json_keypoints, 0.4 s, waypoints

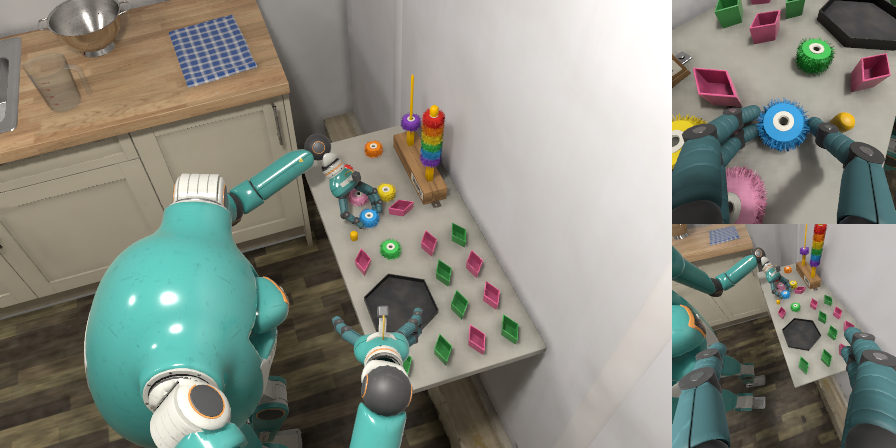R 367 -80 360, 3 81 -58, 100 -5 -2, 126, tips 0 -75 146, 12 74 147, -12 74 147. L 392 439 23, 50 -53 -68, -73 -69 0, 51, tips 0 34 146, 12 -34 147, -12 -34 146. Base. Camera 319 -630 1349, -1 62 -78, 100 -7 -7
{"right": {"points": [363.4, -177.5, 429.2, 294.0, -75.9, 361.4, 439.8, -83.6, 357.8], "thumb": [0.0, -74.9, 145.6], "index": [11.5, 73.6, 146.7], "middle": [-11.5, 73.6, 146.7]}, "left": {"points": [331.5, 502.8, 104.6, 366.2, 414.4, 23.1, 417.7, 462.9, 23.2], "thumb": [0.0, 34.2, 145.7], "index": [11.5, -33.6, 146.6], "middle": [-11.5, -33.6, 146.4]}, "base": [0.0, 0.0, 0.000]}

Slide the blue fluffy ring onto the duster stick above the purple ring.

{"right": {"points": [363.4, -177.3, 429.5, 294.0, -75.8, 361.6, 439.9, -83.5, 358.1]}, "left": {"points": [332.2, 505.8, 153.7, 374.8, 424.5, 72.2, 411.9, 460.8, 72.0], "thumb": [0.0, 11.4, 139.7], "index": [11.5, -17.5, 143.5], "middle": [-11.5, -19.5, 143.5]}, "base": [0.1, -0.1, 0.000]}
